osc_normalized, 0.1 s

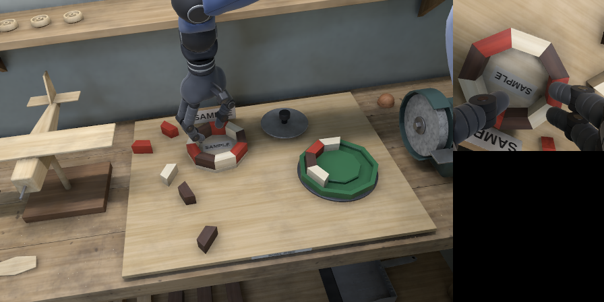R 786 29 127, 7 1 -100, -25 97 -1, 42, tips 0 -33 176, 15 31 178, -15 32 178. Base. Camera 60 168 737, 70 -17 -69, -31 -95 -8

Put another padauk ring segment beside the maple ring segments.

[0.086, 0.173, 0.001, -0.032, -0.019, 0.230, 0.45, 0.000, 0.000, 0.000, 0.000, 0.000, 0.000, 0.000, 0.000, 0.000, 0.000, 0.000, 0.000]
